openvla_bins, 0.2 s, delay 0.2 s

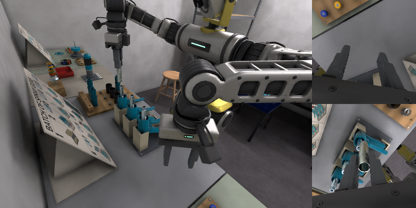R -150 -160 621, -8 83 56, 14 -54 83, 18. L 54 136 370, -8 83 56, -100 -10 0, 48. Base. Camera 497, 8 -83 -56

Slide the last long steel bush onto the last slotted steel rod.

131 134 124 128 128 128 22 128 128 128 128 128 128 111 128 128 128
